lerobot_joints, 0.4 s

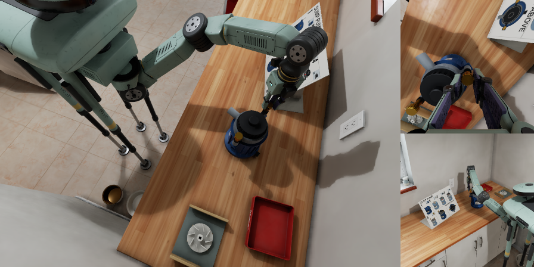R joints -48 124 84 59 62 110 -149, 775 124 225, 0 0 -100, 76 65 0, 25. Torso joints 617. Base. Camera 723 -331 798, -18 37 -91, 88 47 2
{"j1.pos": -48.1, "j2.pos": 124.0, "j3.pos": 84.5, "j4.pos": 59.4, "j5.pos": 62.1, "j6.pos": 110.5, "j7.pos": -148.6, "grip.pos": 21, "t1.pos": 617.3, "forward.pos": 0.0, "left.pos": 0.0, "turn_left.pos": 0.0}

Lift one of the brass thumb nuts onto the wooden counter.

{"j1.pos": -47.1, "j2.pos": 124.0, "j3.pos": 82.1, "j4.pos": 56.0, "j5.pos": 64.1, "j6.pos": 113.8, "j7.pos": -143.6, "grip.pos": 17, "t1.pos": 617.5, "forward.pos": 0.0, "left.pos": 0.0, "turn_left.pos": 0.0}
